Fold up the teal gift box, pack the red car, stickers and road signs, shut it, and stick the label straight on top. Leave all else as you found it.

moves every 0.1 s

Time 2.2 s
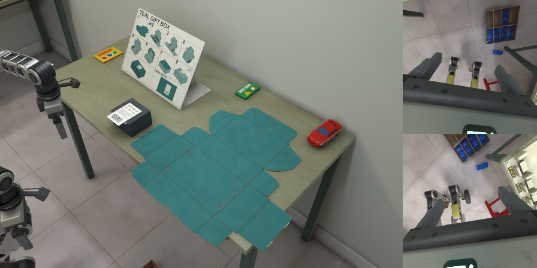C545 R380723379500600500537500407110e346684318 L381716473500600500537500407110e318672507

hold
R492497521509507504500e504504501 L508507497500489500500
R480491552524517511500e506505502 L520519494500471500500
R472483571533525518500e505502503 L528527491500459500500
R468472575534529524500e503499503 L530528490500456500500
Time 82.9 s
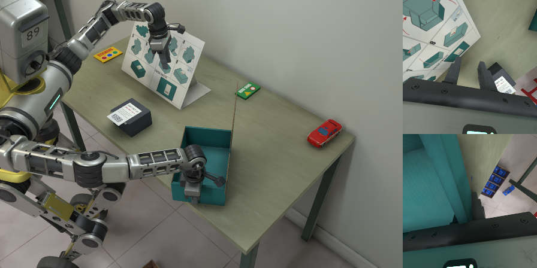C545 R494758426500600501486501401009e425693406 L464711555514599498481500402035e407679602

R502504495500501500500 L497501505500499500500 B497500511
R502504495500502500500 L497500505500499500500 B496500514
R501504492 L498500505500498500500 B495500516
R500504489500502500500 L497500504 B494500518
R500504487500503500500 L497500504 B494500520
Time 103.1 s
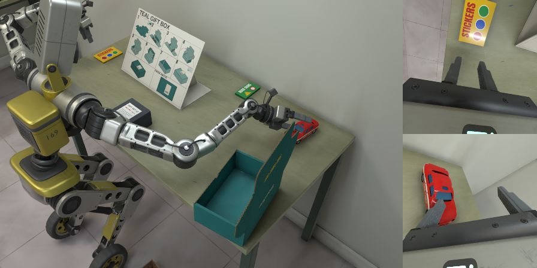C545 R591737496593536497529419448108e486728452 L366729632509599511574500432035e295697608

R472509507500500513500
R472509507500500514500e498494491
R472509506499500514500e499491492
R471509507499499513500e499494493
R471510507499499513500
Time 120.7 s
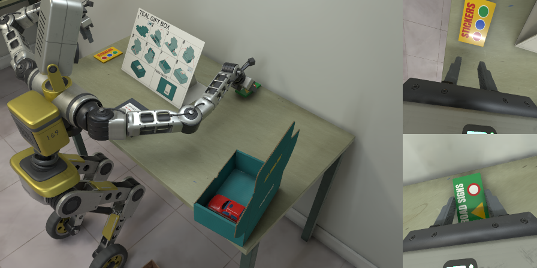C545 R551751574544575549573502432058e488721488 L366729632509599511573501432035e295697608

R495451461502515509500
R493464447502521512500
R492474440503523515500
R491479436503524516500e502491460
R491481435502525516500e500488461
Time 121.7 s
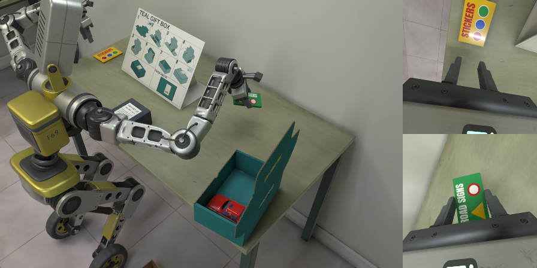C545 R543722513547584528502531405058e485712443 L366729632509599511573500432035e295697608

R495492433507515483500
R495496433503513489500
R495500433498513499500
R495504433494514509500
R495506433492514516500
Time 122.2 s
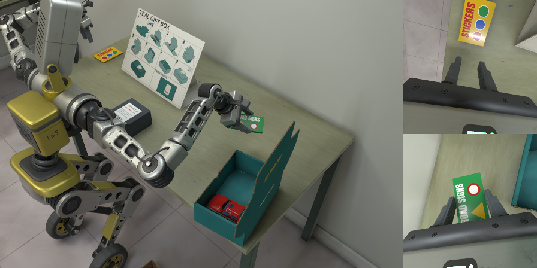C545 R540721477562577515481534408058e466707416 L366729632509599511574501432035e295697608

R494507433491514519500
R494507433491514520500e499500499
R494507433491514520500e504502503
R494507433491514520500
R495506448492511516500
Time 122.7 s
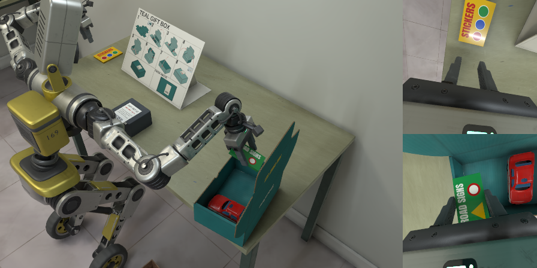C545 R537724441532594489450507414058e465707415 L366729632509599511573501432035e295697608

R497503475496505509500
hold
R500500500
hold
R504509498499500499500
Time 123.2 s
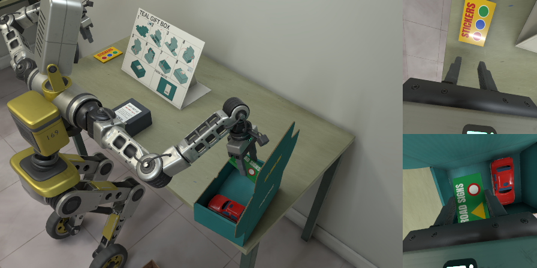C545 R536725434524596485446500416058e466707416 L366729632509599511574501432035e295697608

R508525495
R509538494499500499500 L500500500
R505543496
R501543499
R500544500
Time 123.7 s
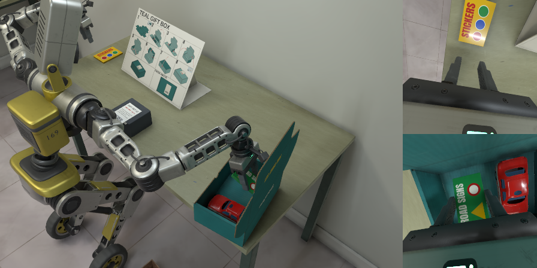C545 R539743432525595483446500416058e461705413 L366729632509599511573501432035e295697608

R500540500
R500531500
R500519501
R500512500
R500506499
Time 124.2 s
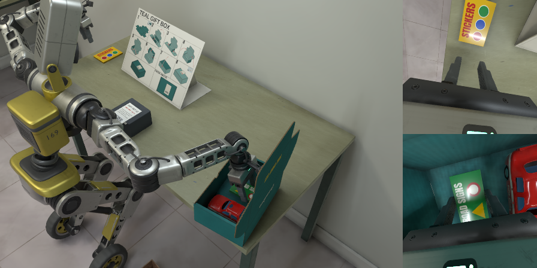C545 R539757433526595484446500416059e460705412 L366729632509599511574501432035e295697608

R500503499
hold
hold
R500500500500500500500
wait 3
R500500500500500500516 L500500500500500500540
L500500500500500500540
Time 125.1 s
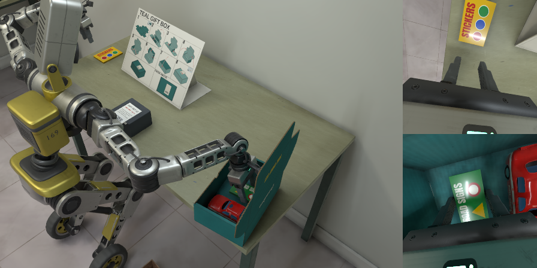C545 R539758433526595484446500416075e459705411 L366729632509599511574501432052e295697608

L500500500500500500540
L500500500500500500535
hold
hold
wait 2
R500490500500500501500
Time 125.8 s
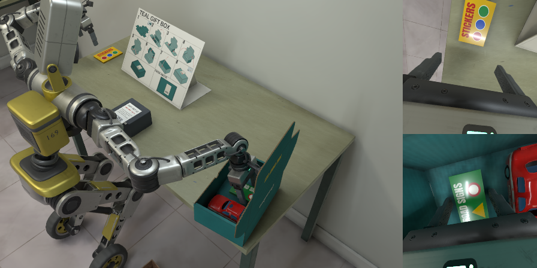C545 R539758433526595484446500416074e459705411 L366729632509599511573501432110e295697608

R499463500
R497440501 L502502502
R495430499500501501500 L507506507498500502500
R490439490501501503500 L512510512496500503500
R479463470504500506500 L514512514496501503500
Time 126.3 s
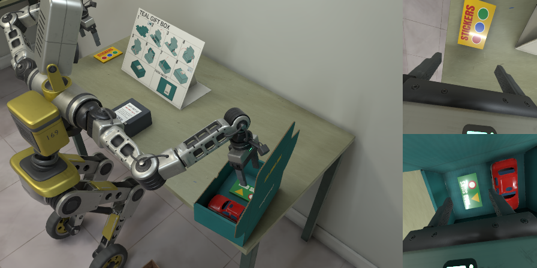C545 R537730431523596484445500416074e462705414 L369731635507599508574500432110e298696609

R469487452506500509500e474486483 L513512514497501503500
R464504442507500511500e465475480 L514511513497500503500
R464511442507500511500e465479483 L514511514496500503500
R464514441507500511500e472482489 L513511514496501503500
R470513450506500509500e482491493 L511509511498501503500
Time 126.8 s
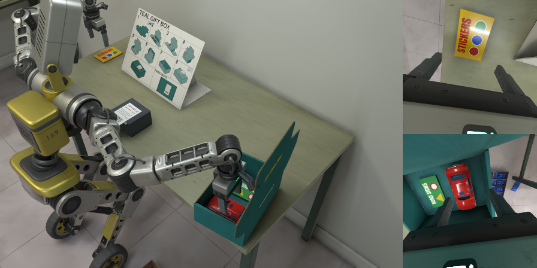C545 R521730406507600495446500416074e447696405 L375737642502600501573500432110e310694614

R483506472503500505500e493497497 L507505506499500501500
Re499498500
hold
hold
hold
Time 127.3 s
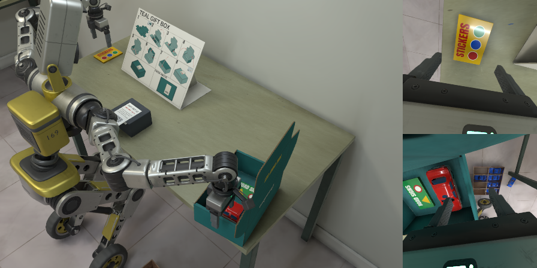C545 R514733396501600500446500416074e445694405 L378739644500600500573500431110e312694614

hold
L499500500
hold
hold
hold
R500508500500500500466 L505517505500500501500
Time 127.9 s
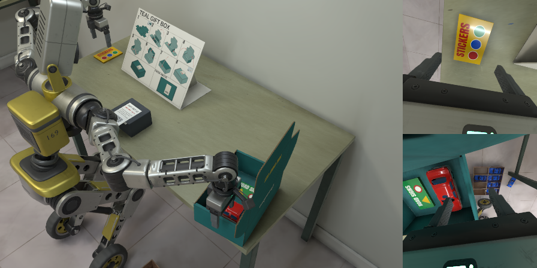C545 R515733396501600499446500416074e445694405 L377739644500600500573500431110e312694614

R500517500 L509534510
R500520500500500501500 L508543510
R500519500 L505541506e504510503
R500520500 L502532503
R500519500501500500500 L501519501
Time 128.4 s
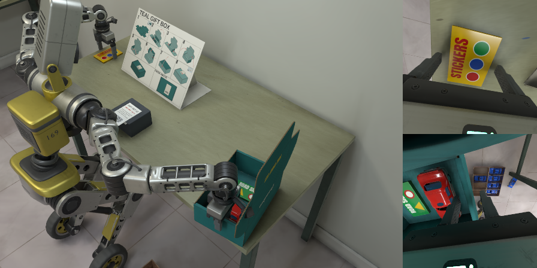C545 R515742396500600499446499416040e444697404 L380758648499600500573500431110e316699616

R500511500 L500508500
hold
R500500500
hold
R500500500500500500468 L500500500500500500471
hold
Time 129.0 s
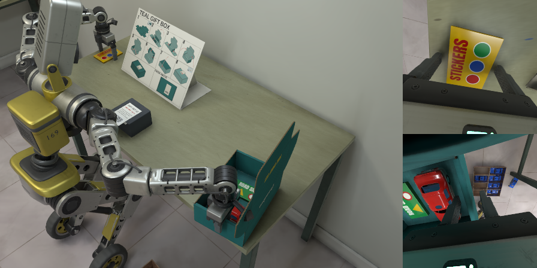C545 R515745396500600500446500416026e443698403 L380760648500600500573500431102e316700617

hold
hold
hold
R500500500500500500497
R499500501500499500507
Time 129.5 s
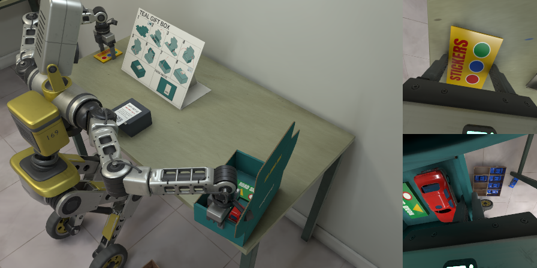C545 R515745396500600500446500416009e443698403 L380760648499600500573500431083e316700617

R495500507
R491500513500498500500 L500497500
R487500518500496500500 L500481499
R485500521500495501500 L500464498
R483500523500495501500 L499456493
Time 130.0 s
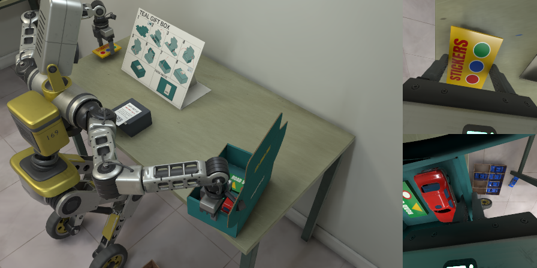C545 R510745403500600500449500414009e438698402 L380752647500600500573500431083e316698616

R482500526500495500500 L499458488
R480499528500495500500 L498462480e494486495
R479499530501495501500 L497465474e492485494
R479500531501494501500 L497468469
R478500532500494500500 L497472469
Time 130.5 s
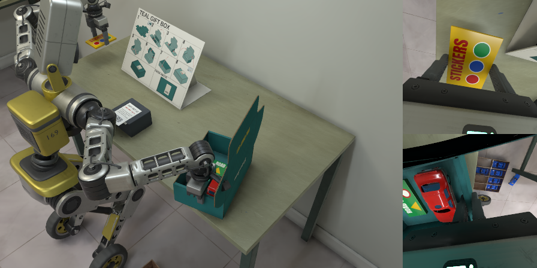C545 R498745420500600500458500409009e429697400 L379730634500600500573500431083e312691614

R477499534500494500500e490502498 L498483480
R477499535500494501500e493503498
R477499534500494501500
R477500533501494500500
R478500532501494500500 L500500500
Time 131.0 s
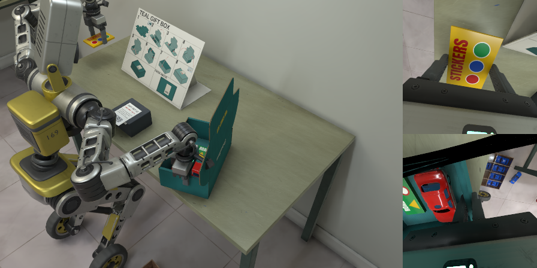C545 R487745436500600500467500406009e425697399 L379728631499600500573500431083e311690613

R479499531500495501500
R481499530500495501500
R482500528501495500500e506503501
R483500525501495500500
R485500523501496500500
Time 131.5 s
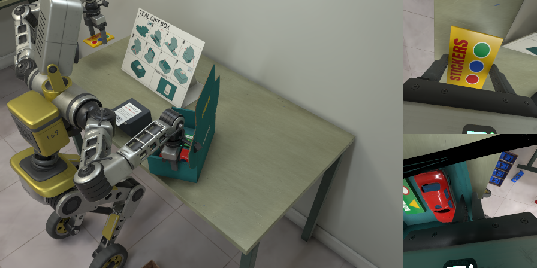C545 R477745451500600500475500403009e427697399 L379728631499600500573500431083e311690613

R487499521500497501500
R489499517500497501500
R493500510
hold
hold
hold
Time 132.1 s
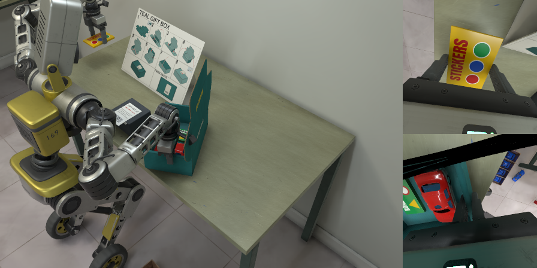C545 R472745458500600500479500402009e430696400 L379727631500600500573500431083e311690613

R500500500500500500531
hold
hold
hold
R500491500
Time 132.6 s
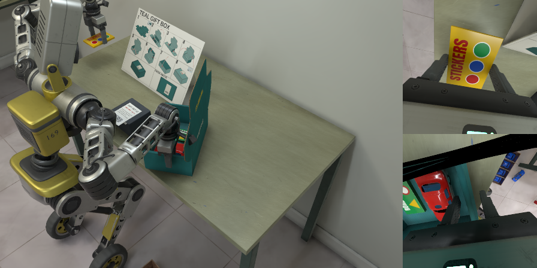C545 R472745458500600500479500402040e430696400 L379727631500600500573500431083e311690613

R500476500
R500465500
R500462500e504490503
R500471500e501486504
R500486500e499490502
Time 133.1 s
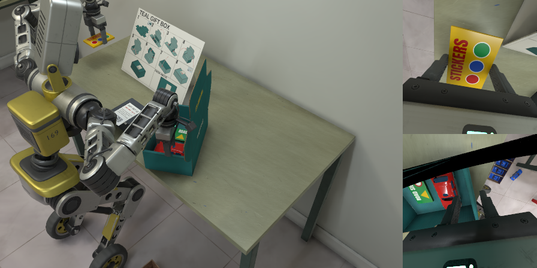C545 R472731458500600500479500402040e432692401 L379728631499600500573500431083e311690613

R500497500
hold
hold
R500499500 L500499500
R500495500e499495500 L500495500e500494499
R500489500e499489500 L500488500e500487499
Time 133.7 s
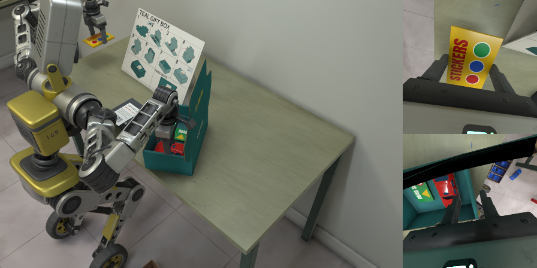C545 R472728458499600500479500402040e432691401 L379727631499600500573500431083e311689613

R500483500e500484500 L500483500e500483500
R500478500e501481500 L500478500e501480500
R500475500e501480500 L500476500e501479500
R500478500e500480500 L500477500e501479500
R500482500e499481500 L500481500e500481500
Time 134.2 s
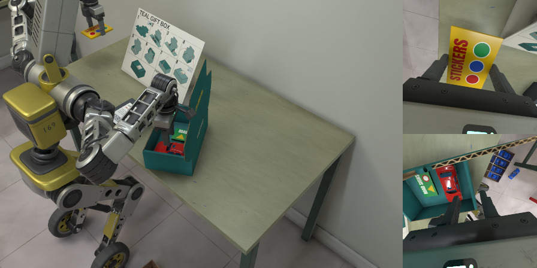C545 R472716458500600500479500402040e432681402 L379715631500600500573500431083e311678612

R500484500e499482500 L500483500e500482500
R500483500e500483499 L500483500e500483501
R500479500e500480500 L500479500e500480501
R500479500e499479500 L500480500e500479500
R500481500e499481500 L500481500e500480500
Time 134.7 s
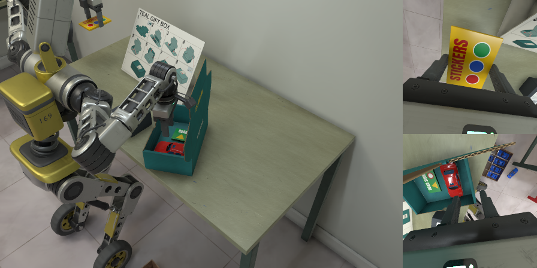C545 R472707458500600500479500402040e432670402 L379706631500600500573500431083e312668613

R500482500e500482500 L500482500e500482500
R500482500e500482499 L500481500e500482500
R500481500e500481500 L500481500e500481500
R500482500e500481500 L500482500e500481500
R500481500e500481500 L500481500e500481500
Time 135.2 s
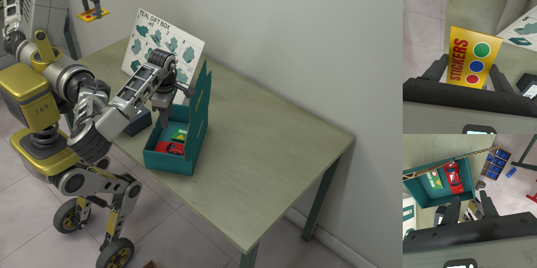C545 R472697458500600500479500402040e432660402 L379696631500600500573500431083e312658613

R500481500e500481499 L500481500e500481500
R500480500e500480500 L500480500e500480500
R500481500e499480500 L500481500e500480500
R500481500e499481500 L500481500e500481500
R500482500e500482499 L500482500e500482500
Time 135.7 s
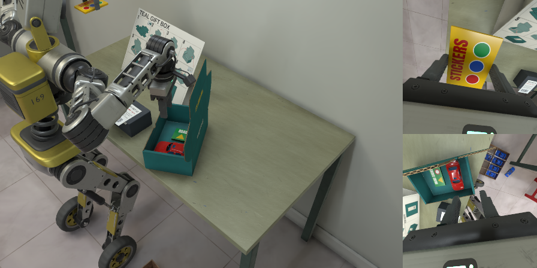C545 R472687458500600500479500402040e432650402 L379686631499600500573500431083e312648612

R500486500e499482499 L500485500e499482501
R500492500e499487499 L500492500e498487500
hold
hold
hold
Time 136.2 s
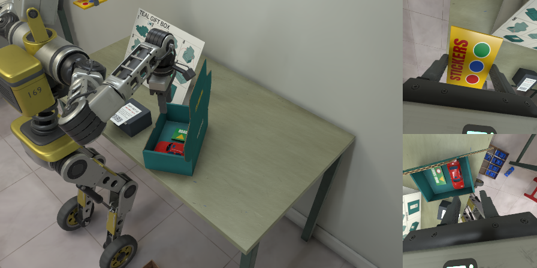C545 R472682458500600500479500402040e432645401 L379681631499600500573500431083e311642613

hold
hold
B499500498
B496500491
L500499500 B492500479
B487500465
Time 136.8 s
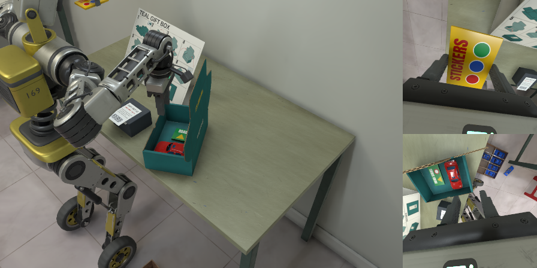C545 R470682454499600500476500403040e428645398 L381681629500600500571500429083e313642613

L501499499 B482501453
R499500499 B478501444
B475502436
R499500499 B473502429
B471502424
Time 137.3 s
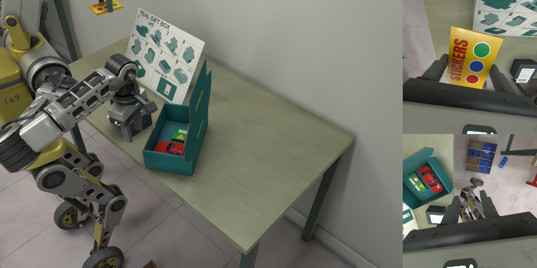C545 R449682425500600500456500410040e396645379 L401681615499600500554500416083e331642614

B471502422
B471502423
R500499500 L501500500 B472502426
B473502430
L500500500 B476502436
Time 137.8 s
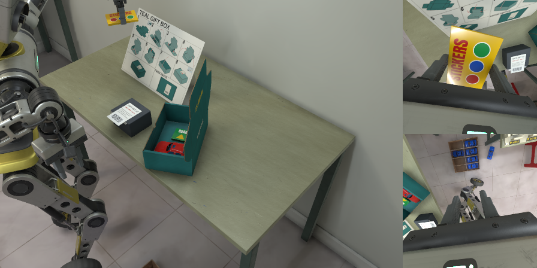C545 R413682394500600500433500426040e350645366 L420681590499600500528500404083e352642609

B479501445
R501500501 L500500501 B483500456
L500500501 B487500468
B493500480
R501500501 L500500501 B498500490
